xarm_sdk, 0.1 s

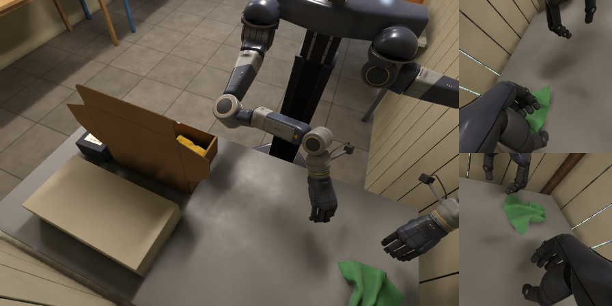R 491 179 900, 0 0 -100, 77 64 0, 38, tips 15 20 125, 21 73 125, 4 73 125, -13 74 122, -28 76 109. L 500 409 897, 0 1 -100, -76 65 1, 38, tips 15 -20 124, 21 -74 125, 4 -74 125, -12 -74 122, -28 -76 110. Base. Camera 918 31 1642, -55 -21 -81, -40 91 4
right.set_servo_cartesian([490.7, 178.5, 900.2, -179.8, -0.1, 130.0])
right.set_gripper_position(336)
right.move_thumb(14.9, 20.3, 124.5)
right.move_index(20.8, 73.5, 125.4)
right.move_middle(4.3, 73.1, 125.3)
right.move_ring(-12.6, 74.3, 121.7)
right.move_little(-27.7, 76.3, 109.4)
left.set_servo_cartesian([499.9, 408.5, 897.3, 179.7, 0.1, -130.2])
left.set_gripper_position(340)
left.move_thumb(15.1, -20.3, 123.9)
left.move_index(21.0, -73.8, 125.5)
left.move_middle(3.9, -73.7, 125.3)
left.move_ring(-12.3, -73.9, 121.7)
left.move_little(-28.0, -76.0, 109.6)
base.move(0.0, 0.0, 0.0)

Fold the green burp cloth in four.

right.set_servo_cartesian([489.2, 177.4, 901.2, -179.9, 0.0, 130.0])
right.set_gripper_position(337)
right.move_thumb(14.8, 20.0, 124.6)
right.move_index(20.9, 74.0, 125.4)
right.move_middle(4.3, 73.0, 125.3)
right.move_ring(-12.6, 74.7, 121.6)
right.move_little(-27.6, 76.2, 109.4)
left.set_servo_cartesian([498.3, 407.4, 898.6, 179.7, 0.2, -130.2])
left.set_gripper_position(342)
left.move_thumb(15.2, -20.2, 123.9)
left.move_index(21.0, -74.0, 125.2)
left.move_middle(4.0, -73.7, 125.3)
left.move_ring(-12.3, -73.8, 121.7)
left.move_little(-28.0, -75.8, 109.7)
base.move(8.4, 6.3, 0.0)
